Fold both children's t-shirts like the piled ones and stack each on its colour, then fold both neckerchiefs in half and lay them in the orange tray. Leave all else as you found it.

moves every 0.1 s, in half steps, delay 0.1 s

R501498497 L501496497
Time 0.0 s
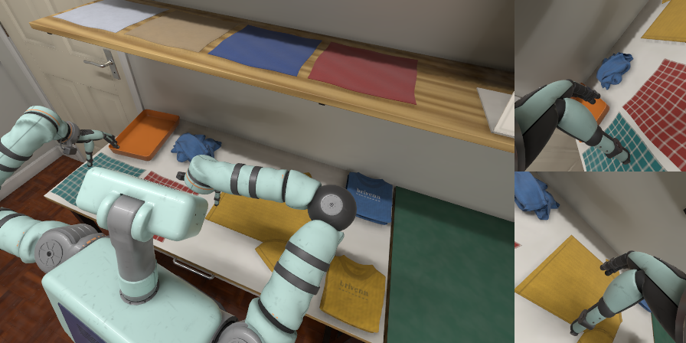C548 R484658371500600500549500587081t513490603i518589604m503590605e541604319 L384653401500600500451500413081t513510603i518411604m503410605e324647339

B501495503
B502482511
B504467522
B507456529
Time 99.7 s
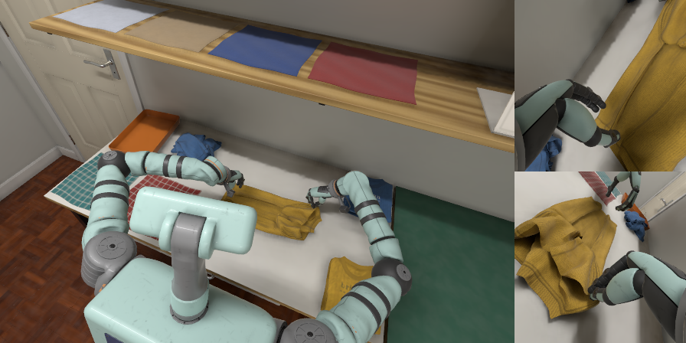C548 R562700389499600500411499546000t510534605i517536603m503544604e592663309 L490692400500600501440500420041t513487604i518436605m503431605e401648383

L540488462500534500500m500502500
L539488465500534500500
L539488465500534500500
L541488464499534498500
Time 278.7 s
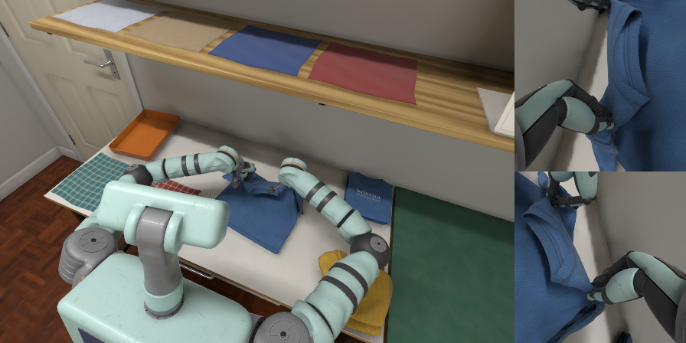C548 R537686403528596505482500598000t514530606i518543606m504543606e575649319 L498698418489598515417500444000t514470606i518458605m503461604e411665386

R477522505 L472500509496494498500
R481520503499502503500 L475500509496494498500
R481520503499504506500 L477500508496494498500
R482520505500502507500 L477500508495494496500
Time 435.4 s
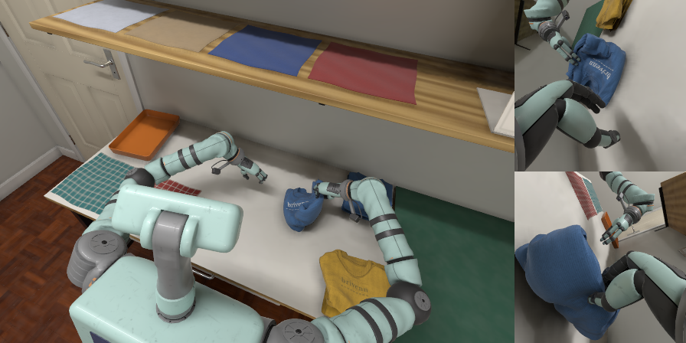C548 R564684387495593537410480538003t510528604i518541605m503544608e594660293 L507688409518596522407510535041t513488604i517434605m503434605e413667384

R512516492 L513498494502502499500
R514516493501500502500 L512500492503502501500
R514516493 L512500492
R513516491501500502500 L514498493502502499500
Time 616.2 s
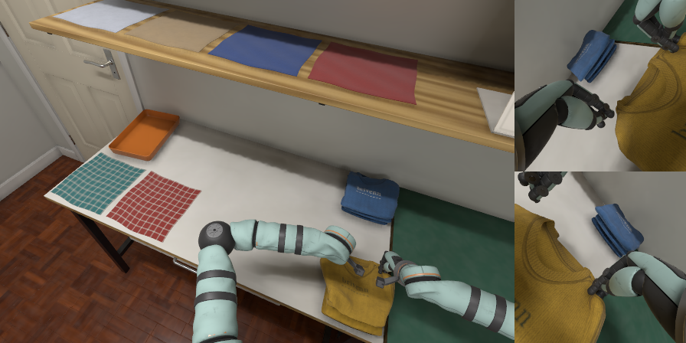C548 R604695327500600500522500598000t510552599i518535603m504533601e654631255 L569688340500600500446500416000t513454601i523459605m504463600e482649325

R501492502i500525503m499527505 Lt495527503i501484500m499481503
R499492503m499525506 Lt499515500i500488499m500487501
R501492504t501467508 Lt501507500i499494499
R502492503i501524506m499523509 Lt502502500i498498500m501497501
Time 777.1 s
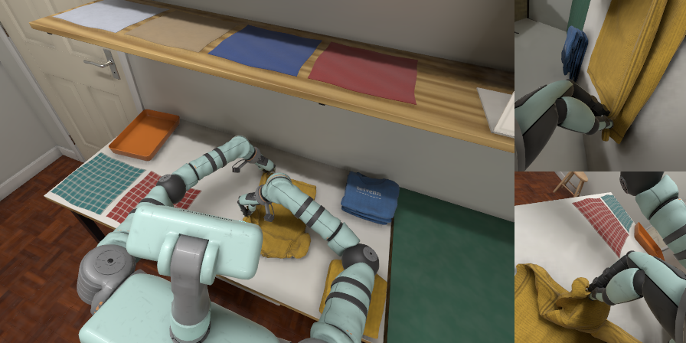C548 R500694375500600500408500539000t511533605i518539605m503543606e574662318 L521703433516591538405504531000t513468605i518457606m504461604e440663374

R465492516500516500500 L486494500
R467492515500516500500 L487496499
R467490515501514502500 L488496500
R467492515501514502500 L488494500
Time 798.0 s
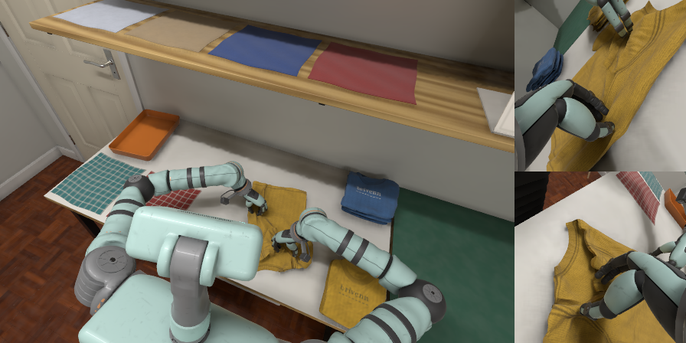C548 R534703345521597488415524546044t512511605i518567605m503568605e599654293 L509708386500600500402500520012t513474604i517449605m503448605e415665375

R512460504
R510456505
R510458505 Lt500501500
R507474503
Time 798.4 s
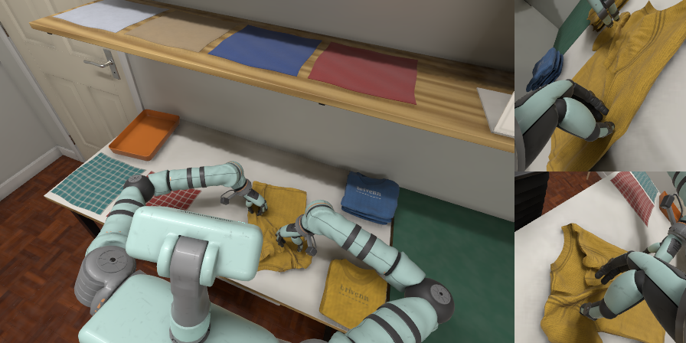C548 R536694346521597489415524546044t512511605i518567605m503568605e600649292 L509708386500600500402500520012t513474604i517449605m503448605e415665375

hold
hold
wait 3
R499500498
hold
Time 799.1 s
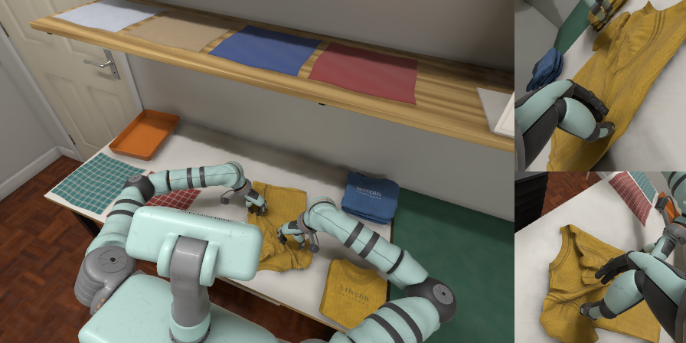C548 R537692346521597488415524546044t512511605i518567605m503568605e600647291 L509708386500600500402500520012t513474604i517449605m503448605e415665375

R498498501
hold
R499498498
R496498498501500502500t500503500i499497500m500498501
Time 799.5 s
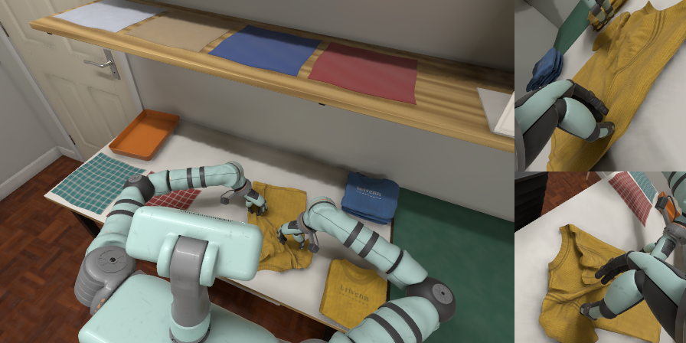C548 R537693346521597488415524546044t512511605i518567605m503568605e600647292 L509708386500600500402500520012t513474604i517449605m503448605e415665375

R477502494504502507500t500508500i499495500m500492501
R457508490507502510500t500505500i500495500m500495500
R451510487506502513500t500505500i500495500m500494500
R451510487507502514500t500501500i500499500m500499500
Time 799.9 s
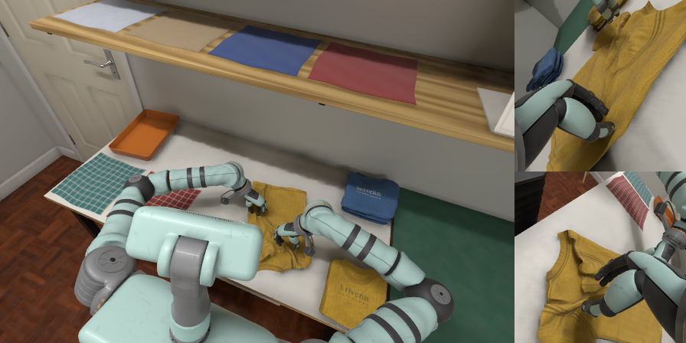C548 R532694345517598491414519548034t512516605i518563606m503562606e600649292 L509708386500600500402500520012t513474604i517449605m503448605e415665375

R449510488510502515500t501511498i500493499m500495499
R448512486509502513500t500502500i500497500m500498500
R448512486507502514500t501509498i500493499m500496499
R455512489507502514500t500498500i500501500m500500501
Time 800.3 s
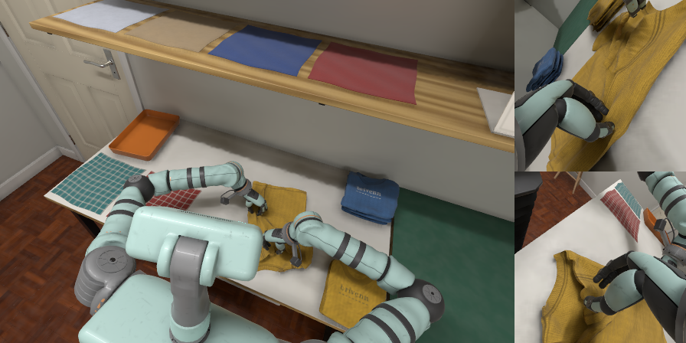C548 R520697343507600497414507550023t513522604i518557605m503558605e599655293 L509708386500600500402500520012t513474604i517449605m503448605e415665375

R471506493m500501500
Rm500501500
hold
hold
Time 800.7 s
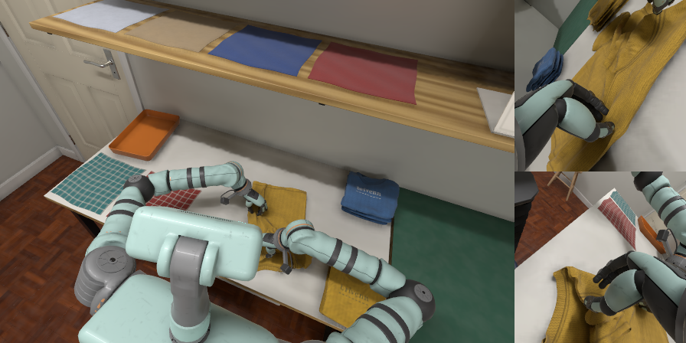C548 R514699342500600500414500551025t513521604i518558605m503558605e597660294 L509708386500600500402500520012t513474604i517449605m503448605e415665375

hold
R493510500
R487524499
R486530500
R486528500
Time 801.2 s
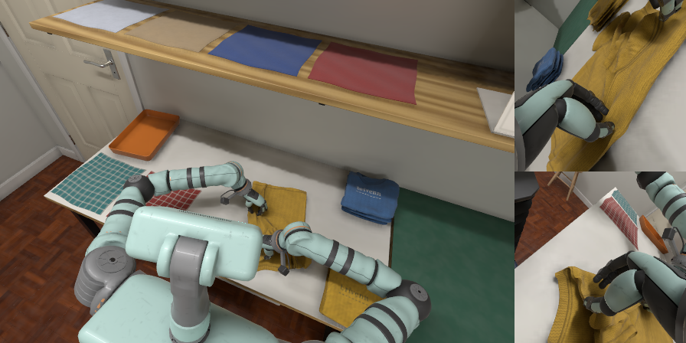C548 R512703342500600500414500551025t513521604i518558605m503558605e596662295 L509708386500600500402500520012t513474604i517449605m503448605e415665375

R490520499
R497512499
R499510498
R499510498
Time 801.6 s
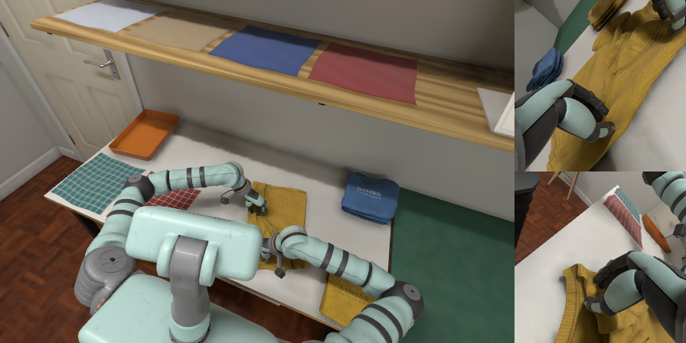C548 R511707342500600500414500551025t513521604i518558605m503558605e595666296 L509708386500600500402500520012t513474604i517449605m503448605e415665375

hold
R499502498500502500500
R494502499500506500500i500500501
R488502500500508500500m500501501
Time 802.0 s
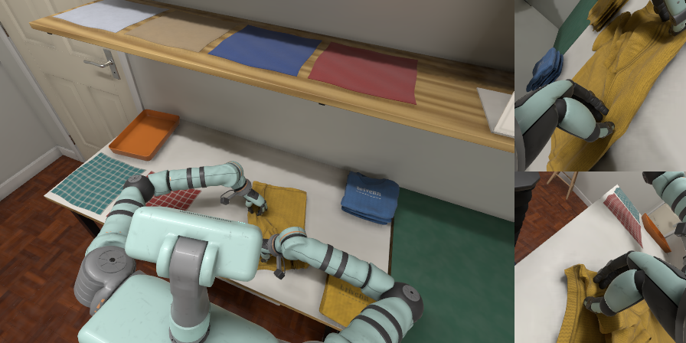C548 R510708342500600500415500552024t513521604i518557605m503557605e595667296 L509708386500600500402500520012t513474604i517449605m503448605e415665375

R484502501500510500500
R483502499500510500500i500503501
R483502499499510498500m500502501
R483502499499512498500i501504501
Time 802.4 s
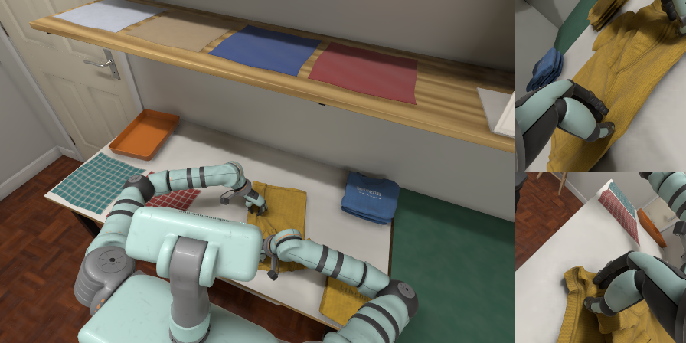C548 R507708342499600500418499558023t513521604i517555605m503557605e593668298 L509708386500600500402500520012t513474604i517449605m503448605e415665375

R483502499500512500500i501505501
R483502499500510500500
R484502501499510498500i500505500m500503501
R483502499499510498500
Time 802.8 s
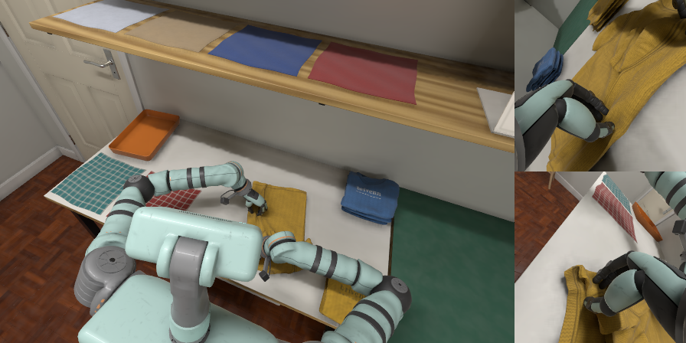C548 R504708342500600500424499565024t513521604i518557605m503557605e591669301 L509708386500600500402500520012t513474604i517449605m503448605e415665375

R483502499500510500500
R486502500500510500500
R490502499
hold
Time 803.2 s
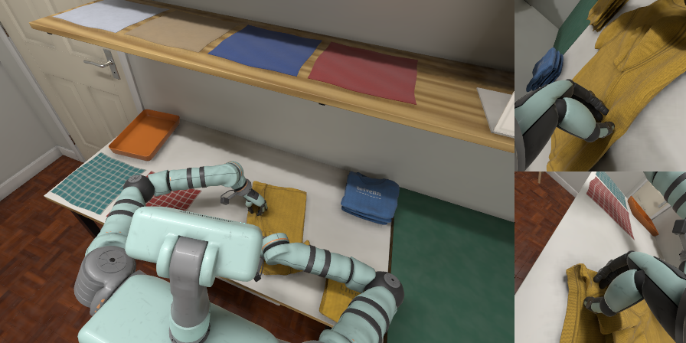C548 R501708343500600501429499570026t513521604i518559605m503558605e588670304 L509708386500600500402500520012t513474604i517449605m503448605e415665375

Rt500501500m500501500
Rt501507499i500497500m500498500
R499500498t501510498i500495499m500497499 L499500498
R499492498t500505499i500498500m500499500 L498492497t500504501i501496501m500497501
R501482497t499494500i500504500m500504500 L498484497t500508501i501491501m500491501
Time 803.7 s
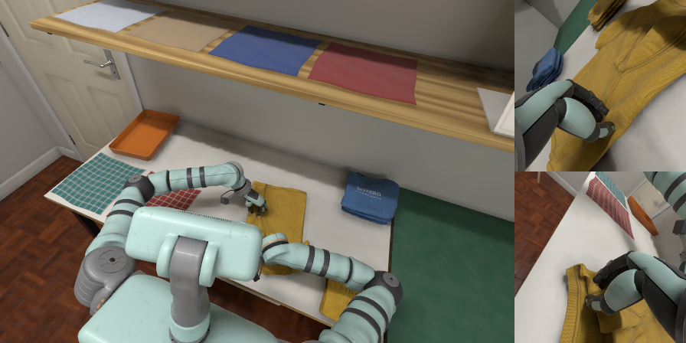C548 R500708343500600501429499570018t513526603i518557605m503557605e587670304 L509708386500600500402500520012t513474604i517449605m503448605e415665375

R501474497t499487502i500508501m500508501 L499478498t500511500i500488500m500489500
R505472497 L499474496m500491500
R534474494500496500500t500493501i500504500 L498474494t500505500
R568474491500492500500 L498476494i500498500m500498500
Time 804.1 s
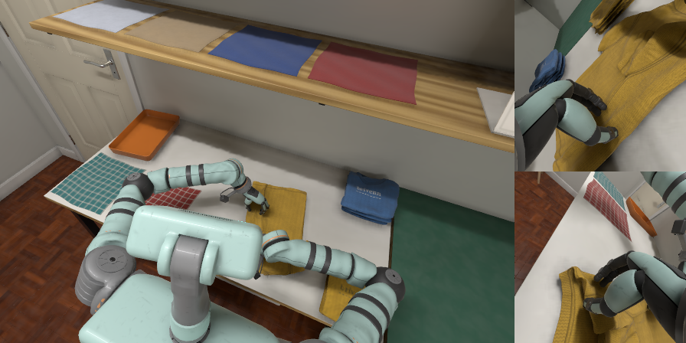C548 R501704343500600500429500570033t512517605i518562605m503563605e588666305 L508704386500600500402500520033t513483604i518438605m503438605e415663376

R582474490500490500500e554474429 L503476493
R584474490500488500500e547476426 L503476493
R583474491499488498500 L500476493e502484503
R581474492499488498500 L498478494
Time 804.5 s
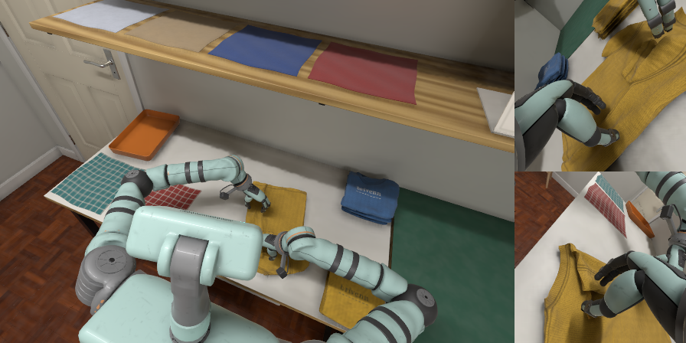C548 R520698341500600501423499563037t513515605i518564605m503564605e602658286 L509699384500600500402500520037t513486605i518436605m503436605e415659376

R580474491500488500500 L498476494
R579478496500490500500 L499478491
R567486526502490496500 L502484484500502500500
R551496555506488494500 L504492476500504500500
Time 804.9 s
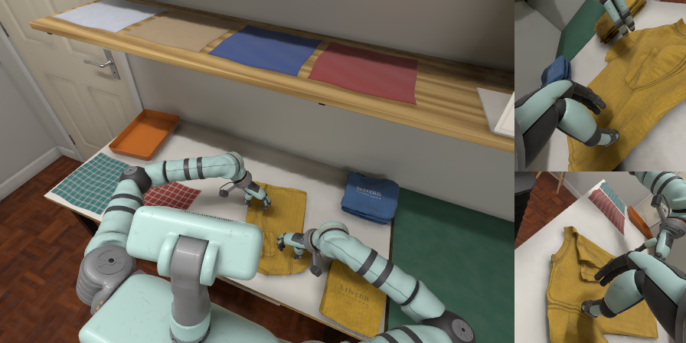C548 R536693340499600501418499558037t513515605i518564605m503564605e606653275 L509695383500600500402500520037t513486605i518436605m503436605e415657377

R543500570507488496500 L504496473500504500500
R543500573508490495500 L504494473500504500500
R542500571510490493500 L503494472500504500500
R540500569508490495500 L505494471500504500500
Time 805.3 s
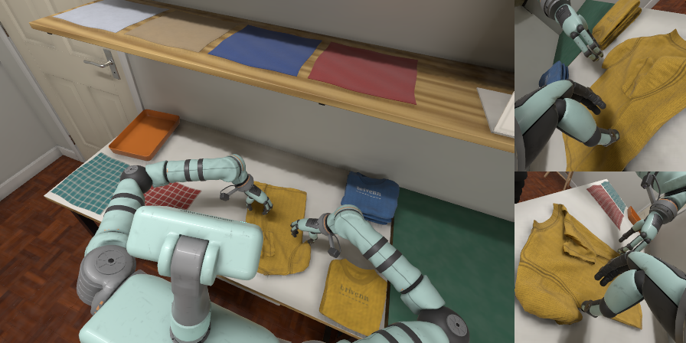C548 R547693354502600505413499550037t513515605i518564605m503564605e605655280 L510694378500600500403500523037t513486605i518436605m503436605e416656377

R540500569508490495500 L505494471500506500500
R542500571510490493500 L503494472500506500500
R542500571510490493500 L504496473500504500500
R538500569510490493500 L508496468500504500500
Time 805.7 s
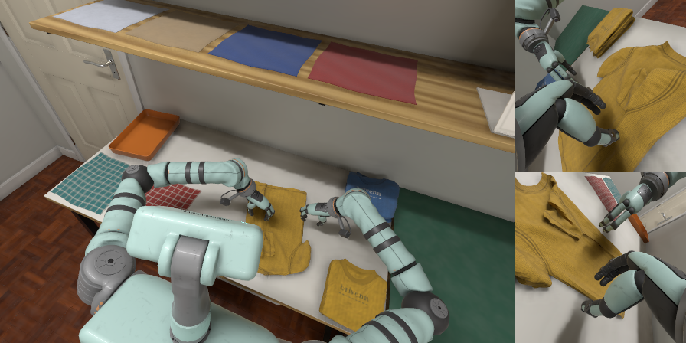C548 R559693373505599513409499542037t513515605i518564605m503564605e599659292 L511693371500600500404500527037t513486605i518436605m503436605e417656377

R519506562510492493500 L525496455500506500500
R498508556509494492500 L546498439499508498500
R489510553507494493500 L556500432499510498500
R486510552508494495500 L558502431500510500500
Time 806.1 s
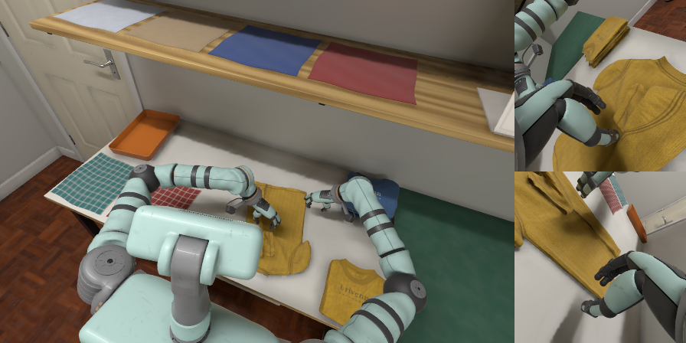C548 R562695385507598518407500536037t513515605i518564605m503564605e594660300 L517693362500600500405500531037t513486605i518436605m503436605e423656377

R486510552510494493500 L556502432500508500500
R486510552509494492500 L556500432500508500500
R486510552509494492500 L556500432499508498500
R486508548508494495500 L551500436499508498500
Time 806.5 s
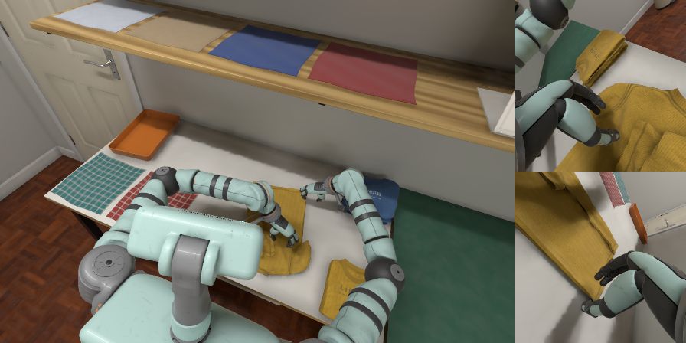C548 R560698399510596525405502531037t513515605i518564605m503564605e582662312 L532694345499600500408499539037t513486605i518436605m503436605e444656375

R490504528507496496500 L530498461501506497500
L507498486
R494496499 L498498497500500500500
hold
